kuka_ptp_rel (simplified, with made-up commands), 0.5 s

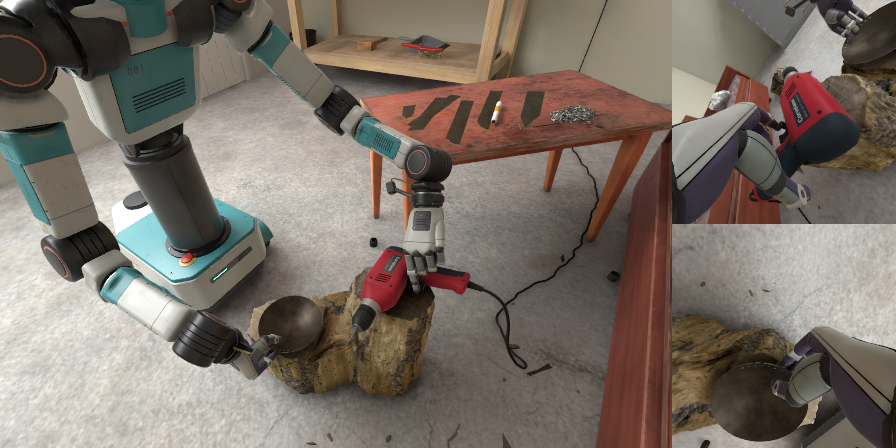R joints 19 13 -5 93 34 -82 91, 455 -134 213, -4 86 -51, 2 -51 -86, 10, tips 15 36 122, 21 61 122, 4 60 123, -12 60 120, -28 62 108. L joints 54 28 -32 81 66 -59 -69, 673 129 342, 27 0 -96, -18 98 -5, 58, tips 15 5 122, 15 -100 119, 6 -36 87, -9 -32 79, -18 -33 71. Torso joints 17. Camera 828 -325 892, -48 58 -66, 81 58 -8

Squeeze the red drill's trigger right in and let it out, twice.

R: PTP_REL {A1 0.10, A2 -0.01, A3 0.03, A4 -0.52, A5 0.03, A6 0.32, A7 -0.29}
R: GRIP(8.1)
R: SET_thumb({thumb_x -0.7, thumb_y -0.2, thumb_z -0.1})
R: SET_index({index_x 0.0, index_y -1.8, index_z -0.7})
R: SET_middle({middle_x 0.0, middle_y -0.4, middle_z 0.8})
R: SET_ring({ring_x 0.0, ring_y -1.5, ring_z 0.0})
R: SET_little({little_x -0.1, little_y -1.1, little_z 0.0})
L: PTP_REL {A1 0.13, A2 -0.45, A3 -0.14, A4 -1.26, A5 0.18, A6 0.50, A7 -0.92}
L: GRIP(50.1)
L: SET_thumb({thumb_x 0.2, thumb_y -5.3, thumb_z 0.6})
L: SET_index({index_x 1.1, index_y 0.3, index_z -0.1})
